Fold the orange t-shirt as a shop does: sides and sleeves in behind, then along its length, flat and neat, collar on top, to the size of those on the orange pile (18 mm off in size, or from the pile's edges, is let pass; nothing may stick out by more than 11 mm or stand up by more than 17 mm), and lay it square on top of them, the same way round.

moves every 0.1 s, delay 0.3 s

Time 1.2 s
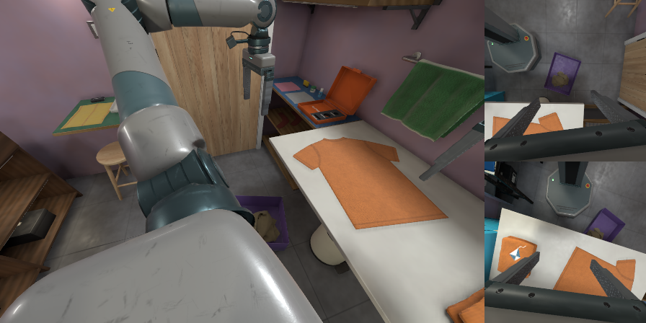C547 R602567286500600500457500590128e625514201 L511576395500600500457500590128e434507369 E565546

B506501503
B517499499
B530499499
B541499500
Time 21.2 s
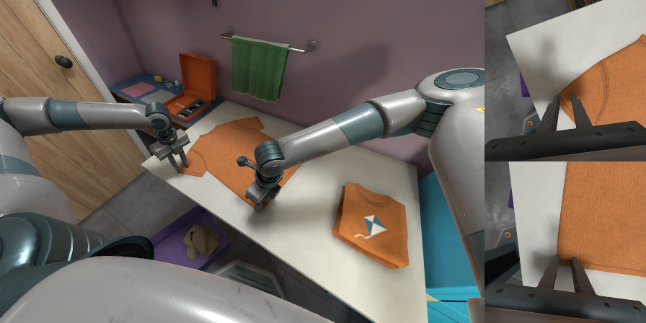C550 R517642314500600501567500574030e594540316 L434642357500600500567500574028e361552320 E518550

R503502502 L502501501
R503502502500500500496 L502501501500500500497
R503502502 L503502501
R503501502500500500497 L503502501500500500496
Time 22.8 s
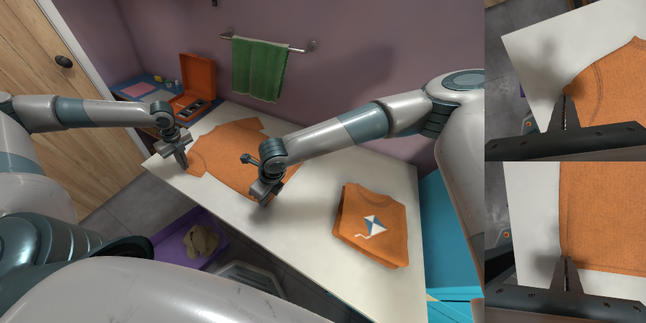C550 R519642317500600500567500574004e597540315 L436642359500600500567500574003e363551323 E518550

L500502499
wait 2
R500497498 L499497498499500500500
R499493497 L498493497
R497489495 L497489495
R496487493 L496486493
R494489491 L495489491
R493493490 L493493490
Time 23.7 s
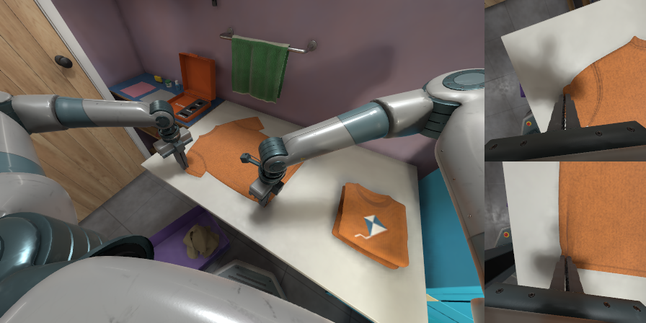C550 R519642317500600500567500574004e597540315 L436642359500600500567500574003e363551322 E518550

R492497489 L492497489500500500500
R491499489 L491498489
R490499487 L490499487
R489499486 L490499486
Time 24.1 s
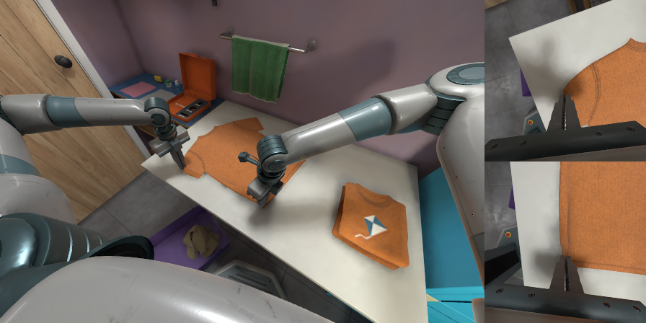C550 R517638314500600500567500574004e595538315 L434639357500600500567500574003e361551320 E518550

R489499485 L488499485
R488500485 L488499485
R488500484 L487499485
R487500484 L487499484
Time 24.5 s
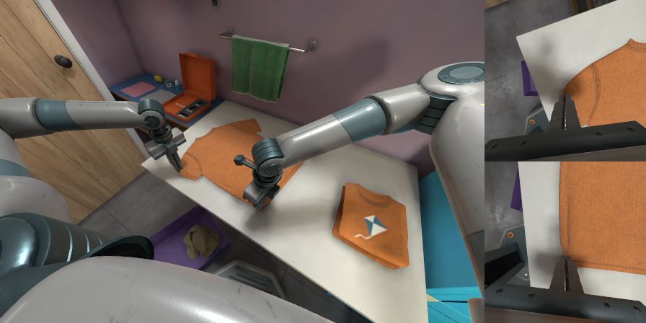C550 R514638311500600500567500574004e592538316 L431639353500600500567500574003e358551316 E518550

R487499484 L487499484
R487499484e482500504 L487499483
R487499483 L487499484
R487499484 L487499484
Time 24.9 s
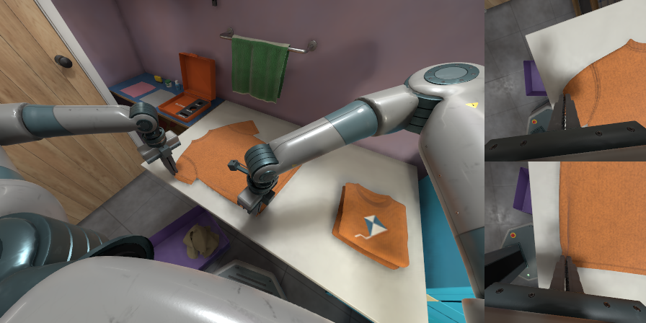C550 R510638306500600500567500574004e588539318 L427639349500600500567500574003e354552310 E518550

R487499484 L487498485
R488500485 L488498485
R489500486 L489499486
R490500487 L490499487
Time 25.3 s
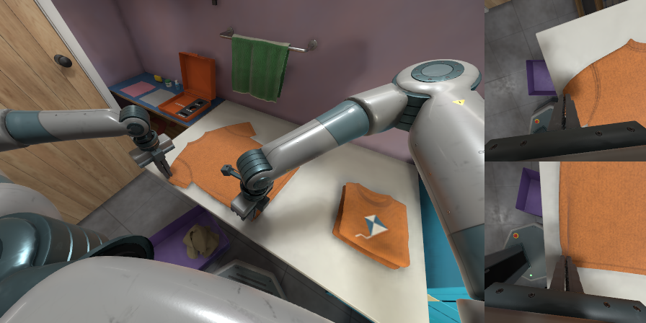C550 R506638302500600500567500574004e583538319 L423638344500600500567500575003e350552304 E518550

R491499488 L491499488
R492499489 L492499489
R492499490 L493499490
R494499491 L493499491
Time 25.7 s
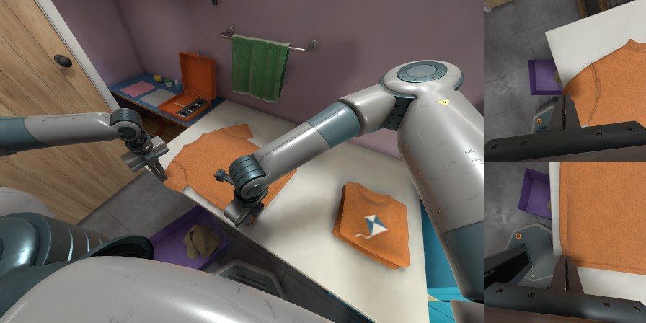C550 R502638298500600500567500574004e578539320 L419638340500600500567500575003e347553298 E518550

R495500493 L495499492
R496500494 L496499494
hold
R499499497
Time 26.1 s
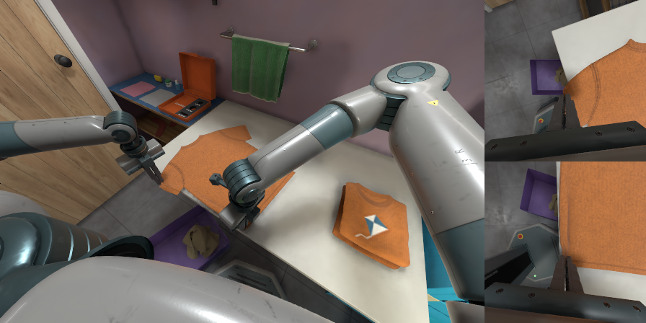C550 R500638295500600500567500574004e574539321 L417638337500600500567500574003e346553294 E518550

L500499498
hold
hold
R501499499499499501500 L500496499
